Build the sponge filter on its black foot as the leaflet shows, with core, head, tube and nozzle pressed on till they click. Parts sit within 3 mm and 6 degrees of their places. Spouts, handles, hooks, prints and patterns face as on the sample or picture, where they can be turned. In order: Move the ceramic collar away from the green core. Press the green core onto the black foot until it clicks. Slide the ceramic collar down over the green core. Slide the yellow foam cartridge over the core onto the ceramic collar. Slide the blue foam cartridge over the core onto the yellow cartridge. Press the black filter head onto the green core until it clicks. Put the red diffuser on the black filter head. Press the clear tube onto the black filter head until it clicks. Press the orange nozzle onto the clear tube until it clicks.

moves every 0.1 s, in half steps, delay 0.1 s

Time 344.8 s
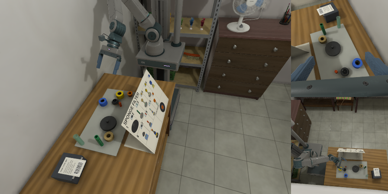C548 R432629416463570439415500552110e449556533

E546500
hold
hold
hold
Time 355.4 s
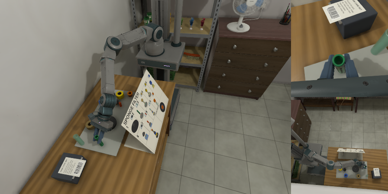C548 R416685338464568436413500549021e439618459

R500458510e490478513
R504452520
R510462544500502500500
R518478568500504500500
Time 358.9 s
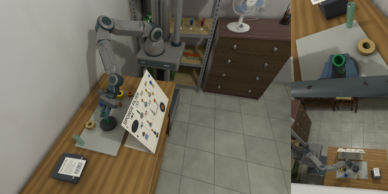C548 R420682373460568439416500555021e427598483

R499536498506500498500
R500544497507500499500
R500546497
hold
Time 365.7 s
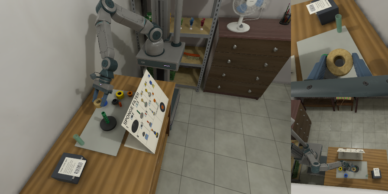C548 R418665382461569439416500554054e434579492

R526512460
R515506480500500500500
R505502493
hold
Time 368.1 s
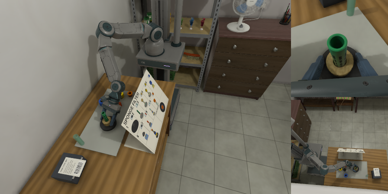C548 R421695374461569439416500554068e427603479

R505488509
R511478519
R519466542500502500500
R524458563502504499500
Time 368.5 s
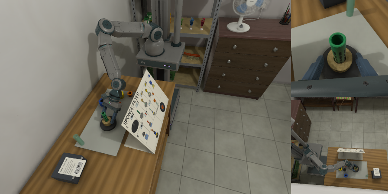C548 R423691379460569440416500555068e427598482

R525460586502508499500
R522470599502510499506e497450559
R520482606503512497500e495460559
R520492608503512497500
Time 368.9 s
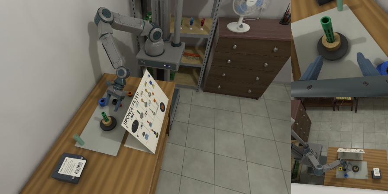C548 R428684399457571444421500561074e427587494

R520504608503512497500
R520516608503512497500
R519522601503512497500
R516522588503512497500e488504533
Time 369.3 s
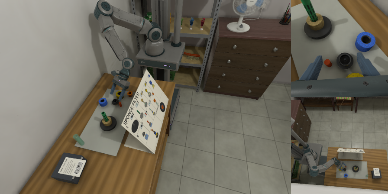C548 R433687422454572449426500567074e426583505

R511518564503508497500
R508512540502504499500
R504506520
hold
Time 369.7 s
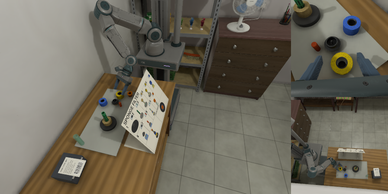C548 R434690432452573452429500570074e424584509

R500502500
hold
R499502498
R495516497
R493530495
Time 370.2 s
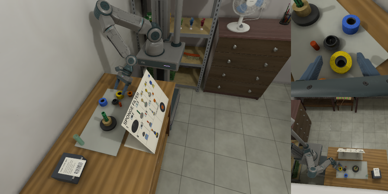C548 R434690432452573452429500570074e423586508

R493536495
R496534498
R498522501
hold
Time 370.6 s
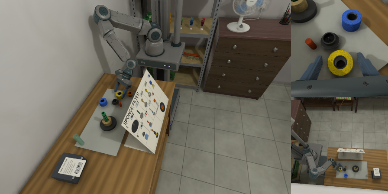C548 R433698432452574452429500570074e420592506

hold
R500500500500502500477
hold
hold
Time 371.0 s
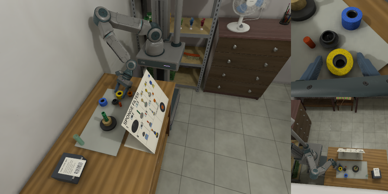C548 R433698432452573452429500571054e420592505

hold
hold
R500500500500500500497
hold
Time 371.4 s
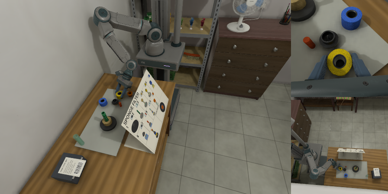C548 R433698432452573452429500571050e420592505

hold
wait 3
R500500500500500500509
hold
hold
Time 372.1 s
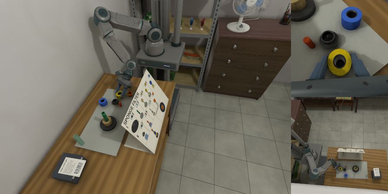C548 R433698432452573452429500571058e420592505

hold
hold
hold
R500500500500500500493
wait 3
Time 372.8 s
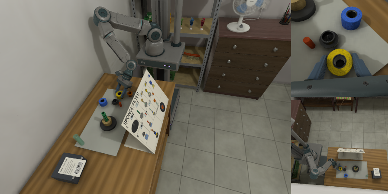C548 R433698432452573452429500571051e420592505

hold
R500500500500500500497
R500500500500500500496
hold
hold
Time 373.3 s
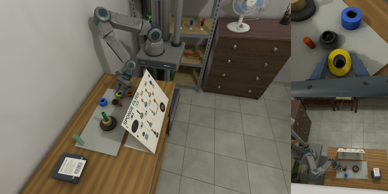C548 R433698432452573452429500571048e420592505

R500500500500500500503
hold
R500500500500500500507
hold
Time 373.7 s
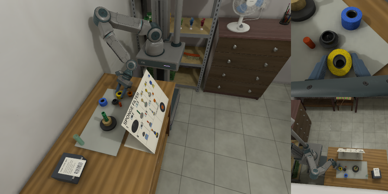C548 R433698432452573452429500571058e420592505

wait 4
R500500500500500500493
hold
hold
hold
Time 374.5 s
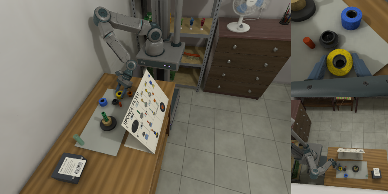C548 R433698432452573452429500571052e420592505

hold
R500500500500500500497
hold
hold
hold
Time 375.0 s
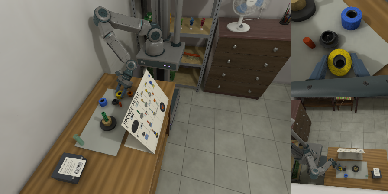C548 R433698432452573452429500571049e420592505

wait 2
R500500500500500500503
R500498500
R500492500
R500486500
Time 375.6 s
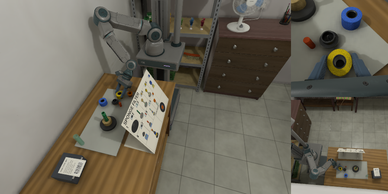C548 R433697432452573452429500571052e420592506

R500490500500500500497
R500496500500500500509
hold
hold
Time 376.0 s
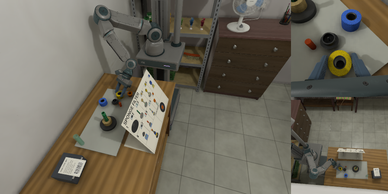C548 R433696432452573452430500571051e421590506

R500500500500500500497
R500500500500500500509
hold
hold
R500500500500500500508
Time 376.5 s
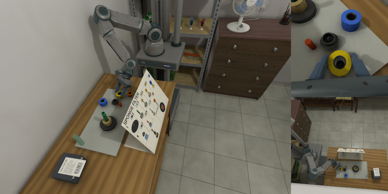C548 R433696432452573452430500571051e421590506

hold
hold
R501508502
R501514502500500500497
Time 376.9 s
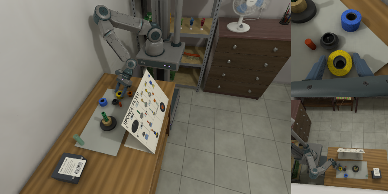C548 R433696432452573452430500571059e421591506

hold
R500502500500500500497
hold
hold
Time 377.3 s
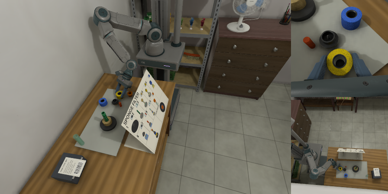C548 R433698432452574452429500571053e420592505

R500500500500500500497
hold
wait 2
R500496500
R500490500
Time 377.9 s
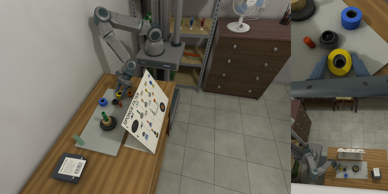C548 R433698432452574452429500571050e420592506

R500488500
R500488500
hold
R500498500
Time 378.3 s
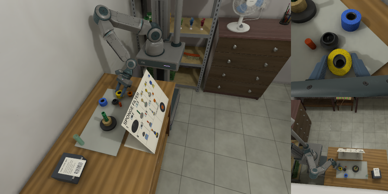C548 R433695432452573452429500571050e421590506

hold
hold
R500486500
R499472496
R497456481500498500500
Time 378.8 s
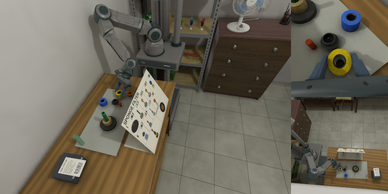C548 R433694432452574452429500571050e423587507

R495446463500496500500
R491444440500494500500
R489446421500492500500
R487448412500490500500e529476476
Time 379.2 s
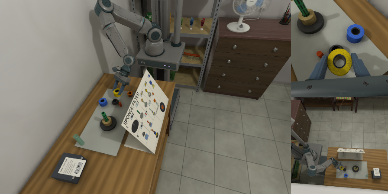C548 R432682422454573450427500568050e430577505

R487446409500490500500e525480474
R487444409500490500500e524484470
R487446409500490500500e523490468
R486452411500490500500e516500466
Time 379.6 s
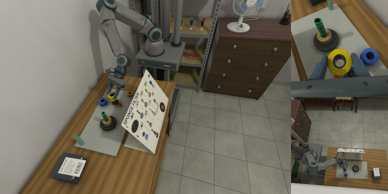C548 R429670402458573447422500563050e435574499

R483458410500490500500e511510463
R475478414500492500500e497526459
R470498423500492500500e488540458
R474510446500494500500
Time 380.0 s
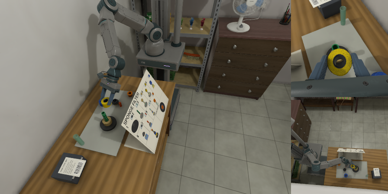C548 R424663382461574444418500557050e435579490

R483512470500496500500
R493508488
hold
hold
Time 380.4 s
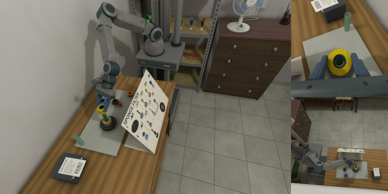C548 R421665376463574443417500555050e434582487

hold
hold
R498506491
R497512484
R498518488
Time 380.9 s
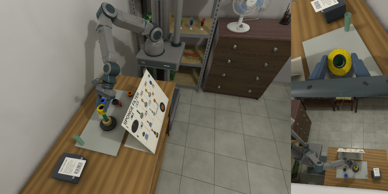C548 R421666375463574443417500555050e434584486

R500520497500500500497
R501524502500500500509
R500536500
R500546500
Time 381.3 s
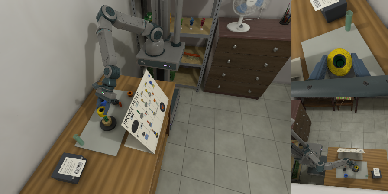C548 R421670374463573443417500555051e433587484

R500552500
R500558500500500500509e484540487
R500560500
R500550500
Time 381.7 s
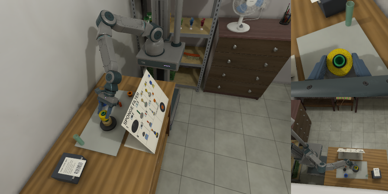C548 R420681374463573443417500555053e431594481

R500536500500500500509
hold
hold
R502508499
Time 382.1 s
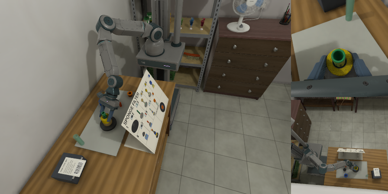C548 R420686374462573443417500555054e430596480

hold
hold
R500512500
R500516500
R500518500
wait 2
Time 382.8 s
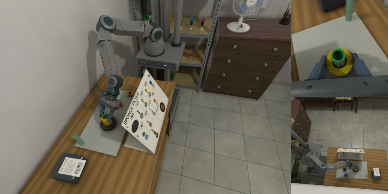C548 R420686374462572443417500556054e430596480

R502520499
R502524499
R502522499503498497509
hold
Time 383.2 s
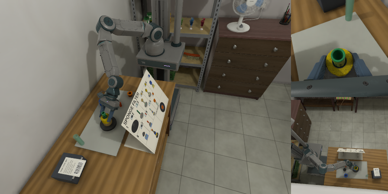C548 R420687374462573443417501556054e429597480

hold
R500510500
hold
hold
R500508500
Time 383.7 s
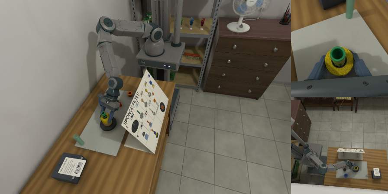C548 R420689374463573443417501555054e429598480

R500512500
hold
hold
R502508499
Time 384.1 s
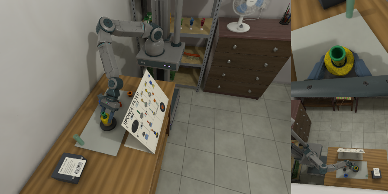C548 R420690374463573443417501555054e429598480

hold
R500506500500500500515
hold
hold
hold
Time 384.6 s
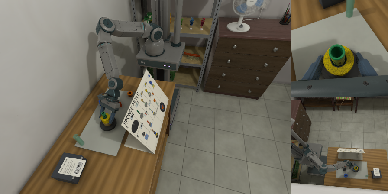C548 R420690374463573443417501555069e429599479

R503498503
R506492508
R513484518
R521472535
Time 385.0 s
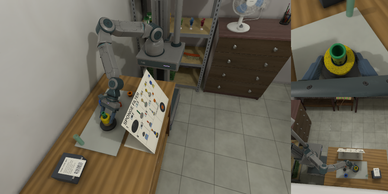C548 R422689376463573443417501555069e429597481

R525462549
R517460564500504500500e498452548
R500466575500510500506e496456555
R472478583500516500500e493464558
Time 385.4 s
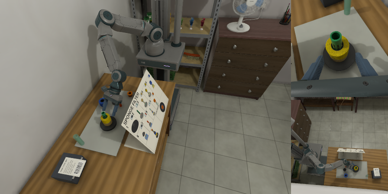C548 R426682387462573444418501557069e429587491

R451494585498520501500e490476557
R441512583498522501500e483494551
R442528580500522503500e476510543
R448538569500520503500
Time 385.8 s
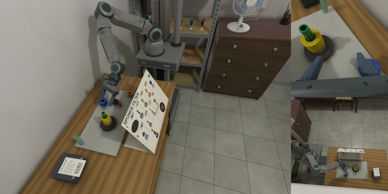C548 R415682406453572450427500569075e425585502

R456540560500518500500
R469530544500514500500
R481518527500510500500
R493510511
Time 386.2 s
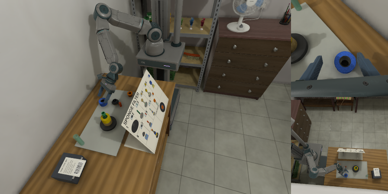C548 R406690418447572456436500577075e422589506

hold
hold
R500498500
hold
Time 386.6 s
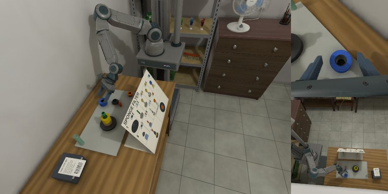C548 R406690418446572456437500578075e422589507

hold
R493514498
R488530495
R489538493
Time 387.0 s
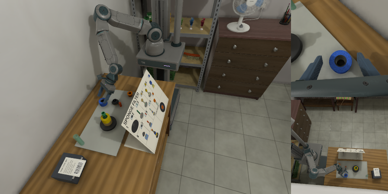C548 R405693418446572456437500578075e420592506

R496534495
R499520498
hold
hold
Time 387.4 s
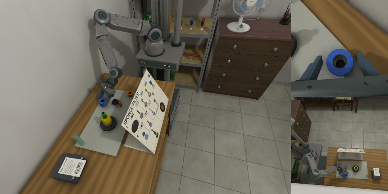C548 R404698417446572456437500577075e419596504

R501500502500500500497
R501500502500500500496
R500500500
R500500500500500500497
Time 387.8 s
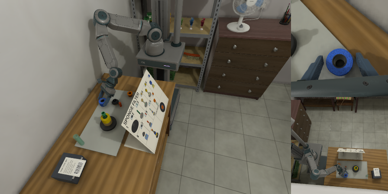C548 R404698417446572456437500577068e419596504

hold
R500500500500500500497
hold
R502500499500500500497
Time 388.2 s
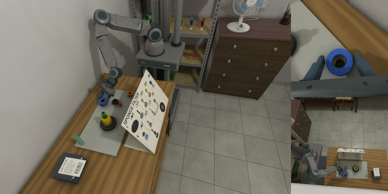C548 R404698417446572456437500577065e419596504

hold
R500500500500500500497
hold
R498500501500500500497
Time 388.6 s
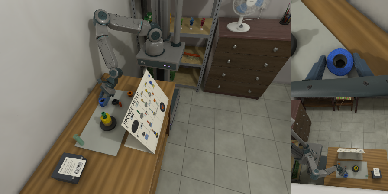C548 R404698417446572456437500577059e419596504

R500500500
R500500500500500500497
hold
hold
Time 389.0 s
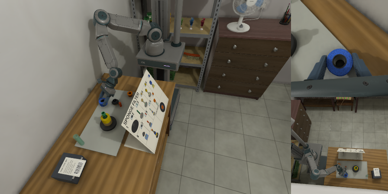C548 R404698417446572456437500577053e419596504

R500500500500500500497
hold
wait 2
R500488500
R502474499
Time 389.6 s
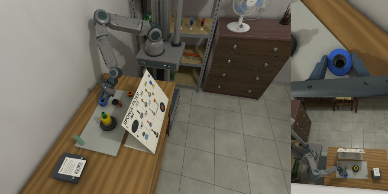C548 R404698417446572456437500577050e419595504

R503454495500498500500
R510438487500496500500e522456508
R523434468500492500500
R535440448500488500500
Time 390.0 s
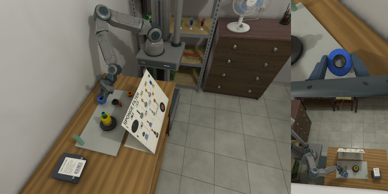C548 R406687415447572455435500576050e423586505

R544442434500486500500
R546440430500486500500
R546438430500486500500
R546440430500484500500
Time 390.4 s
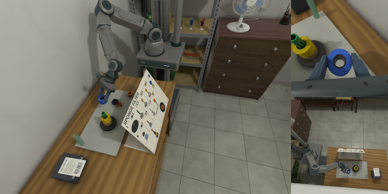C548 R415673401452572450428500569050e431578499

R542448431500484500500e524488472
R533458431500484500500e515500472
R513480432500486500500e504516468
R494498437500486500500e496528467
